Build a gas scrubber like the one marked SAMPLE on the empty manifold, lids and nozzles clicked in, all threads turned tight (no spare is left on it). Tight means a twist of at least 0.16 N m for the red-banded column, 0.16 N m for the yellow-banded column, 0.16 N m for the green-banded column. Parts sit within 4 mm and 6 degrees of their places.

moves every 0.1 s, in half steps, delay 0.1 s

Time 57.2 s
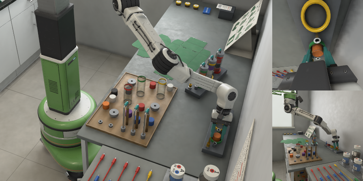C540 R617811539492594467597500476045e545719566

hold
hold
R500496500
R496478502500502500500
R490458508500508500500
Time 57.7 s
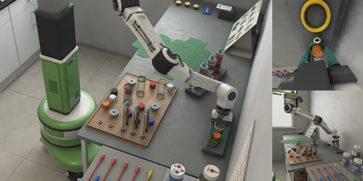C540 R617811539492594467597500476053e545719566

R465448525504524498500e467470469
R441450542506544498500e449474464
R424460550506558496500e441488466
R424472554508564496500e441502474
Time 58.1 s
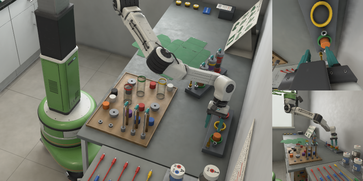C540 R609801545487595472589499455053e538714560

R428480552508568494500e441510480
R432484548508570494500
R435486544506568494500
R437486540506568494500
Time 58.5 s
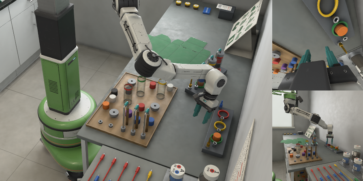C540 R594796555481597485558499419053e525715555

R439486536506568492500
R439486530504568492500e424522496
R437486528502568492500
R437486524500568492500
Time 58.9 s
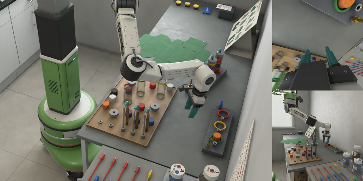C540 R581794562482598497513499401053e509721554

R437486520500568492500
R437486516498566492500
R436486512498566492500e411524521
R434486510498566492500
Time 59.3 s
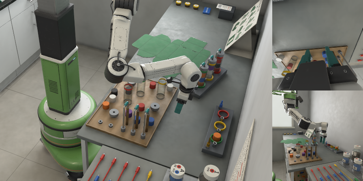C540 R568791566489599504464500407053e491727556

R430488506496568494500
R426490504494568494500
R420500501492568494500
R416518501492564496500
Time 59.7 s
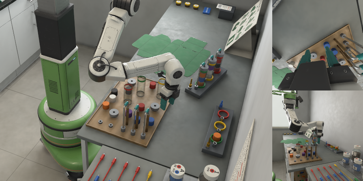C540 R552788567497600504424500435053e471733564

R424552502494552498500e420532567
R438578500496540498500e440532564
R462580501498522500500
R484566501500510500500
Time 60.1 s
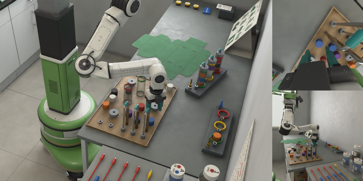C540 R538800567500600500406500466053e454740578

R496542500500502500500
R498522500
R500510500
R502506500
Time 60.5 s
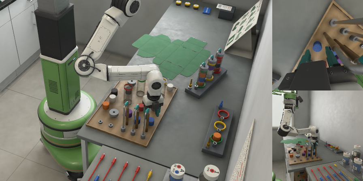C540 R537808567500600500405500467053e452743582

hold
hold
hold
R500518502
R502536502
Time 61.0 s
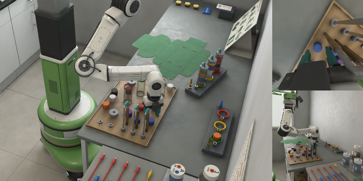C540 R537809567500600500405500467053e453744582

R502542502
R500534500
R500518500
R500506500
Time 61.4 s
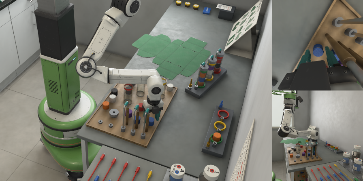C540 R537816568500600500406500467053e454746584

hold
hold
R500500500500500500478
hold
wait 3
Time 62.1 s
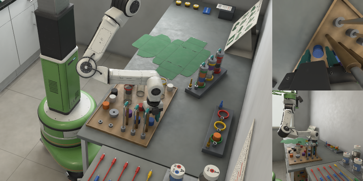C540 R537817568500600500405500467053e454747584

hold
hold
hold
R500494500
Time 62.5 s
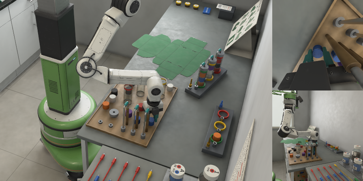C540 R537817568500600500405500467035e454747584

R500478500
R500454500
R504428498
R512406494
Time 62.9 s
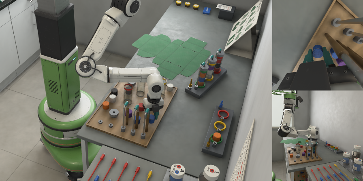C540 R537811568500600500405500467035e453745583

R530396489e525470455
R551400484e546464439
R577422472e573448420
R599450465e595456423
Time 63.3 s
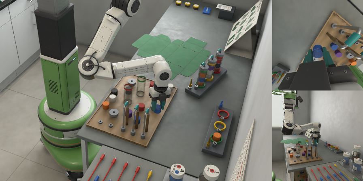C540 R545790565500600500405500467035e458739574

R611478462e610476442
R615498460e613490460
R617506458e613490470
R617508458e615488478
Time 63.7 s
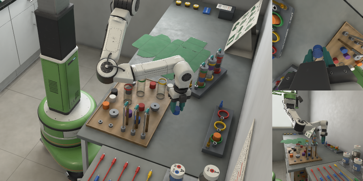C540 R569786556499600501405500467035e480733561

R617508458498498498500e615484484
R617508458e616478490
R615510458e620476498
R613512458e622484512
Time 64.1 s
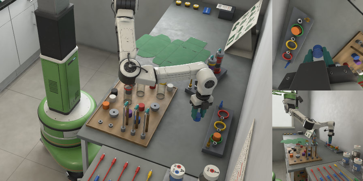C540 R594788548500600501406500467035e505729557

R605524459e615492526
R591536465e605492531
R561542474
R533544483
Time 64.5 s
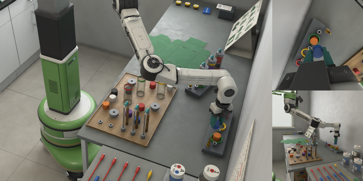C540 R615793541500600501406500467035e530726561

R510534488
R502520494
R498510498
R498506500
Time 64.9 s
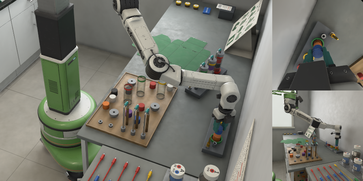C540 R618799539500600500406500467035e536727565

R498504500
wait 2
R500498500
R500500500
R500506500
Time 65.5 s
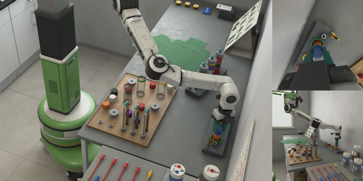C540 R617800539500600500406500467035e536727565

R500512500
R500514500
R500514500
hold
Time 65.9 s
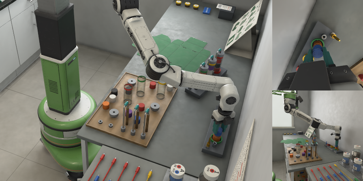C540 R618802539500600500406500467035e537728566

hold
hold
R498500500500500500517
hold
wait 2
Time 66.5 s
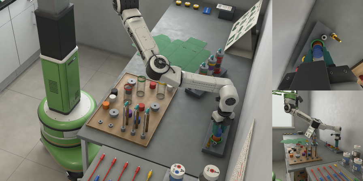C540 R617803539500600500406500467035e537729566

hold
hold
R500496500
R500478502
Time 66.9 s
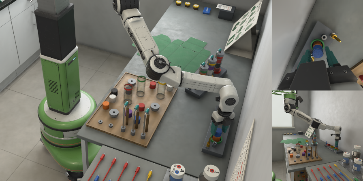C540 R617803539500600500406500467052e537729566

R498454506500496500500
R487434526500486500500e467480473
R478422549500474500500e453478466
R468418571500458500500e447480468
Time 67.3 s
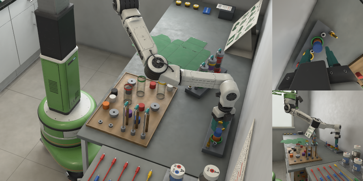C540 R617795541500600500407500462052e534726563

R461420585500446502500e449480472
R459424587500438502500e457478477
R461430587502434502500e467478481
R463430585502432502500e475474483
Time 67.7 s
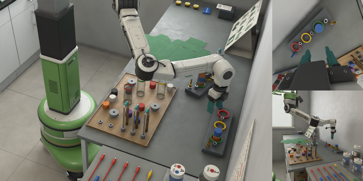C540 R609778558500600499426500432052e523722557

R461432587502432502500e483468483
R461430587502432500500e487450480
R461430589502434502500e495430478
R459438589502440502500e501438484
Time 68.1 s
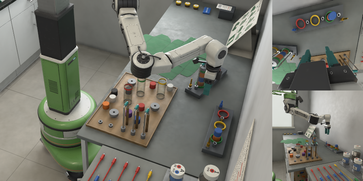C540 R601764575501600499467500406052e518715553

R461452585502446502500e504462492
R472486563502462500500e502490498
R483514539500478500500e502508502
R491520520
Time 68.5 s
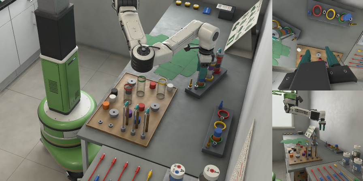C540 R594755592501600500504500400052e518706551

hold
hold
hold
hold
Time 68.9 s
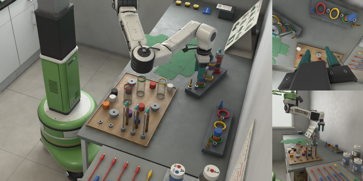C540 R593757594500600499507499400052e519708551

hold
B500497500
B500490500
B500483500
B500477500
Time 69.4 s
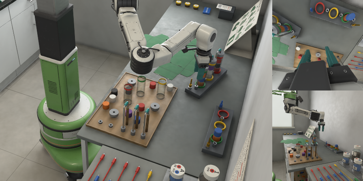C540 R592757592500600500507499400052e518708550

B500471500
B499465500
B499459500
B499454500
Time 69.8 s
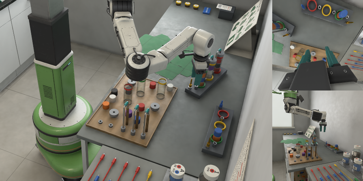C540 R586757579500600500507499400052e513708538

B500450500
B500447500
B499444500
B499442499
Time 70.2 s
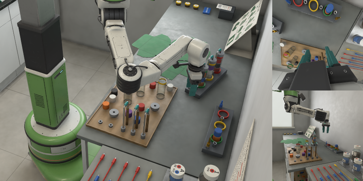C540 R578757558500600500507500400052e504708519

B499440499
B499440500
B499440500
B500441500
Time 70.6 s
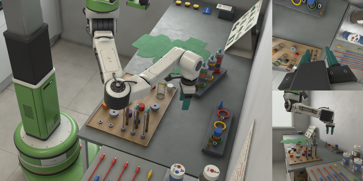C540 R567757534500600500507500400052e494708495

B500443500
B499446500
B499450500
B499454500
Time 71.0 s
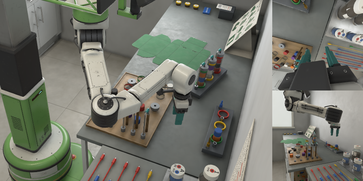C540 R557757511500600500507500400052e484708472

B500458500
B500463500
B499470499
B499476499
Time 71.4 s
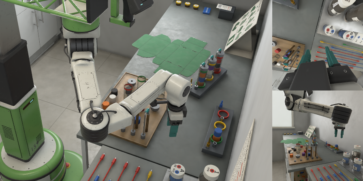C540 R550757495500600500507500400052e476708454

B500482500
B500489500
B500495500
hold
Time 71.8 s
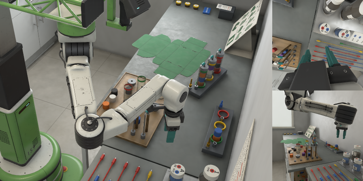C540 R547757489500600500507500400052e473708447

hold
hold
hold
R499504522500494500500
R501512546500488500500
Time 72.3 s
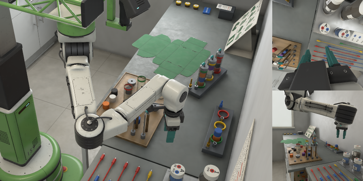C540 R547757489500600500507500400052e473708446

R502520576500480500500
R503524596500472500500
R504528612500464500500
R504530620500460500500e581516537
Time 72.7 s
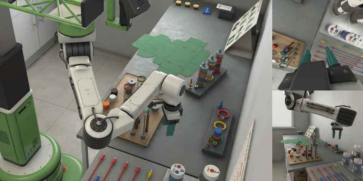C540 R548761503500600500521499402052e481711450

R502532624500456500500e587514545
R500532624500452500500e588516553
R496532622502450500500
R488534622502448500500
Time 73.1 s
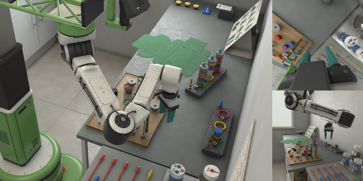C540 R548768529500600499551499414052e499715459

R474536619500446500500
R460536615500446500500
R447536606502446500500
R435536600502444500500e550520568
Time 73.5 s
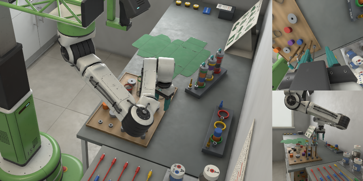C540 R543775554500600499580500440052e515720473

R419538589500444500500e544520565
R409536579500446500500e536524565
R400534567502448500500e526528565
R392534559502448500500e524526565
